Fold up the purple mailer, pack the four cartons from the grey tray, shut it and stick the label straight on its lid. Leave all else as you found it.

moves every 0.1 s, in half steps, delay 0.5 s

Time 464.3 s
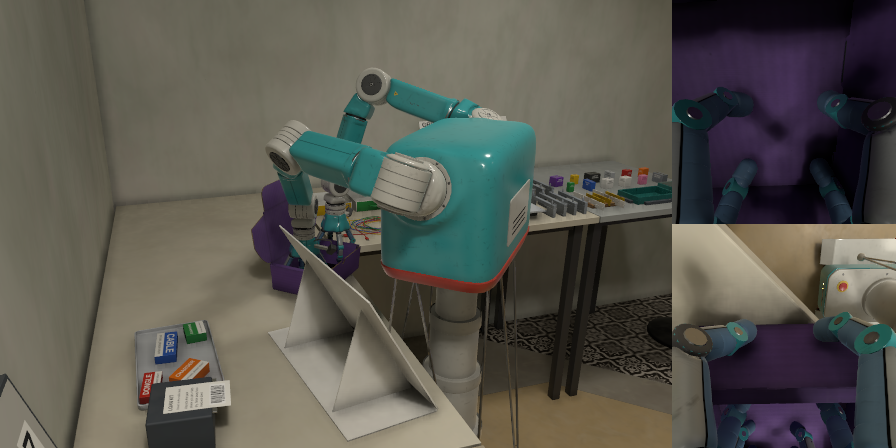C519 R497667658499600498530498405062t500466623i536500623m500541623r457500623e527548671 L478673627499600500526500403066t500540623i537500623m500460623r461500623e477569576

Rt500505500i496500500 Li506500502
R500498504t500505500i496500500
Rt500505500i496500500r501500500 Li507500502r504500501
R499494503t500505500i496500500
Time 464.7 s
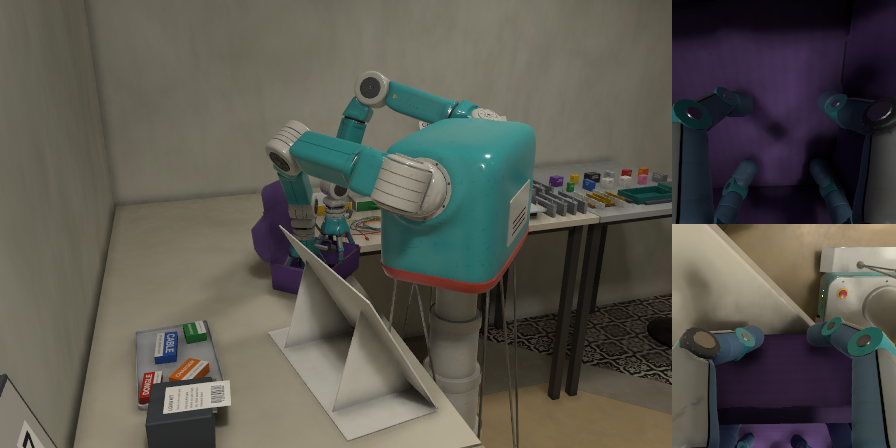C519 R498669659500600500530500405056t500473623i530500623m500542623r456500623e527549671 L478673627499600500526500403066t500540623i537500623m500460623r461500623e477569576

R500492500t500501500i496500500 Li508500502
R500492500t500499500i496500500r501500500
R500492500i496500500 Li509500502r503500501
R498490501i495500500r501500500
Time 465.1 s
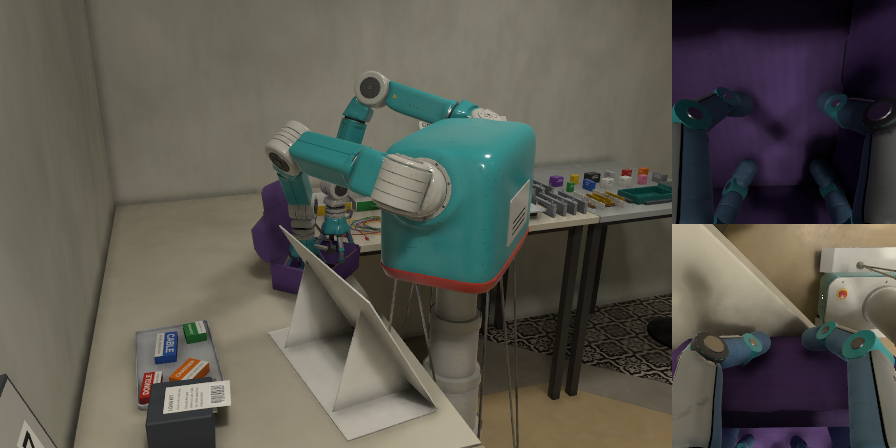C519 R498669660500600500530500405050t500479623i525500623m500543623r455500623e527549671 L478673627499600500526500403066t500540623i538500623m500460623r461500623e477569576

R498492501t500508497i492500497m500490499r510500499
Rt500520490i475500485m500471492r530500493 Li510500502
Rt500529480i463500470m500456480r545500481 Lr502500501
Rt500527479i463500468m500460479r540500480 Li511500502
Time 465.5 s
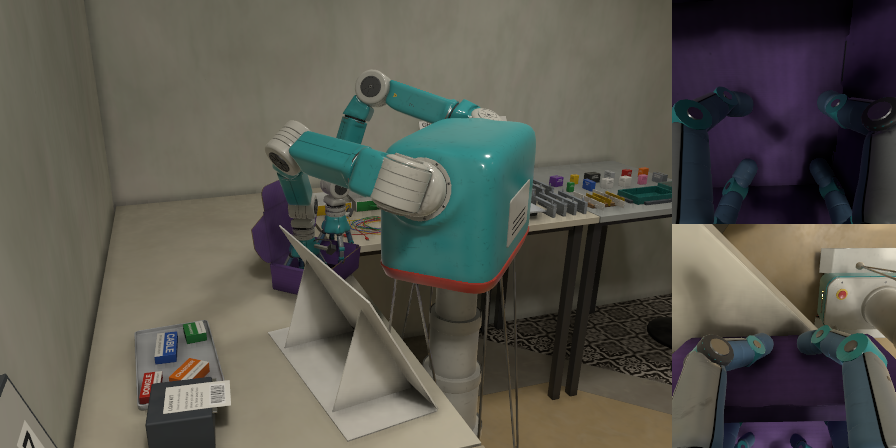C519 R498668660500600500530500405050t500479624i521500623m500543623r455500623e527548671 L478673627499600500525500403066t500540623i538500623m500460623r461500623e477569576

Rt500523483i466500472m501473486r526499486
Rt500523484i468500473m500474485r526500485
Li512500502r501500501
Ri468500471m500474483r526500484
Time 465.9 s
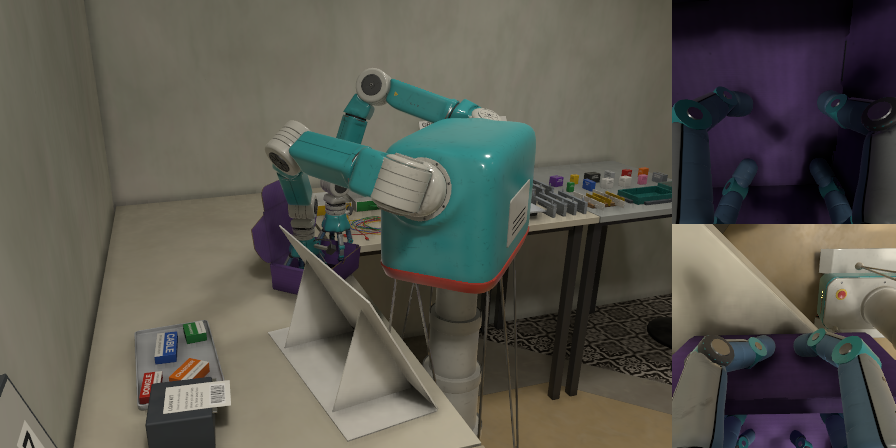C519 R498667660500600500530500405037t500484622i516500622m500535622r463500622e528548671 L478673627499600500525500403066t500540623i538500623m500460623r461500623e477569576

Rr526500483 Li513500502
Lm500500501
Lr500500502
Li514500502
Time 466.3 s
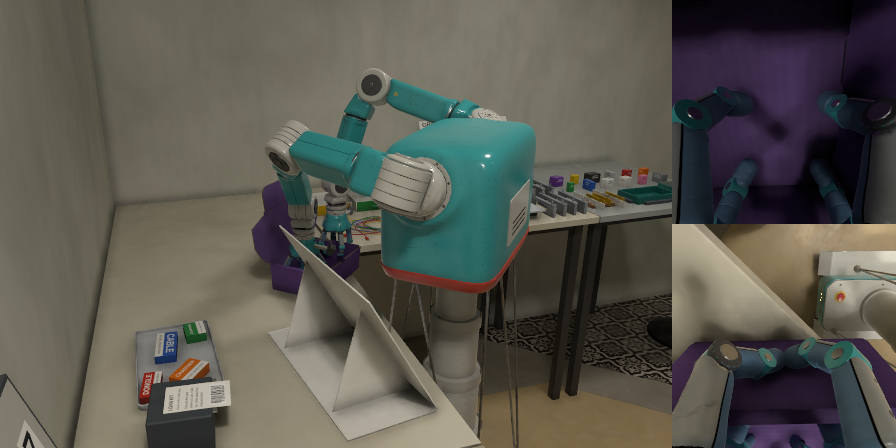C519 R499667661501600500530500405013t500493619i509500619m500520618r480500619e528548672 L478673627499600500525500403066t500540623i538500623m500460623r461500623e477569576

Li514500501
Rt500519487i473500478m500480489r520500489 Li514500501r499500501
Rt500513492i479500486m500488495r511500495 Li515500501
R492500491t500509495i485500491m500495498r504500498
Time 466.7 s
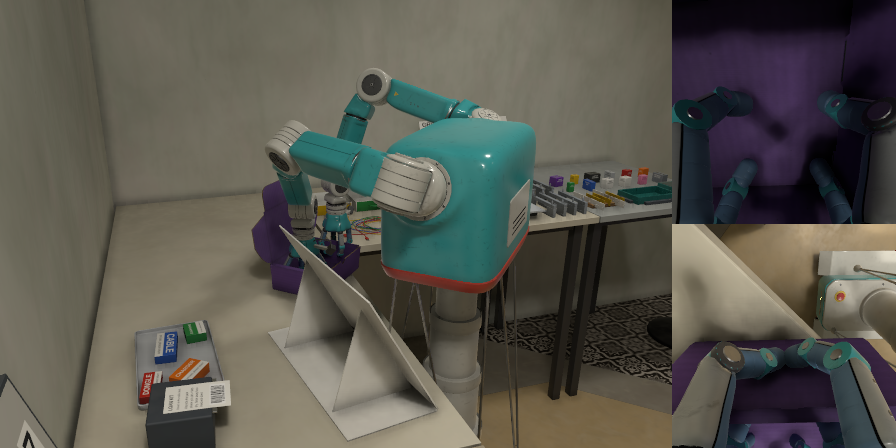C519 R499667661501600500530500405013t500493620i509500619m500520618r480500619e528548672 L478673627499600500525500403066t500540623i538500623m500460623r462500623e477569576

R492508491t500506496i489500494m500499500r499500500 Lr498500501
R492514491t500505497i492500496m500502501r497500501 Li514500501
R494518490t500503499i495500498m500504502r495500502e494520501
R494522490t500501500i497500499m500505502r495500502e494524506 Lm500500499r497500501
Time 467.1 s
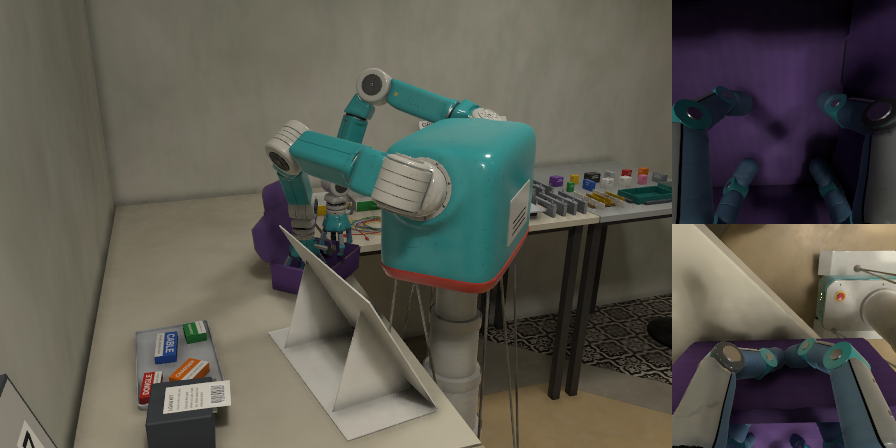C519 R499667661501600500530500405013t500493620i509500620m500520619r480500619e528548672 L478673627499600500525501403066t500540623i539500623m500460624r462500623e477568576

R494524490i499500500r496500501e493524504 Li512500501
R494516490t500501500m500504501r495500501 Li511500501
R494508490t500501500i499500500m500504501 Lr496500501
Rr496500501
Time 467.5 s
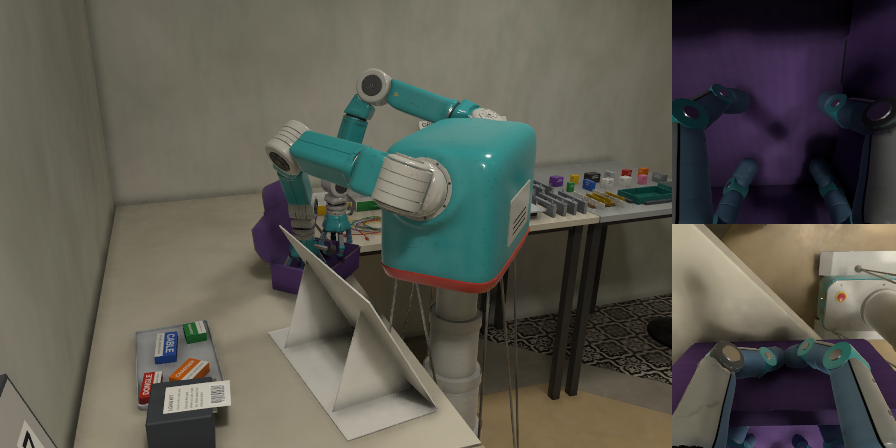C519 R499667661500600501530500405015t500492620i509500620m500521619r478500619e527548671 L478673627499600500525501403066t500540623i541500623m500460624r462500623e477569576

Rt500501500i499500500 Li510500502
Rm500502500
Rt500509495i489500494m500490496r511500497 Lr495500502
Rt500519487i476500482m500474487r527500488 Li509500502
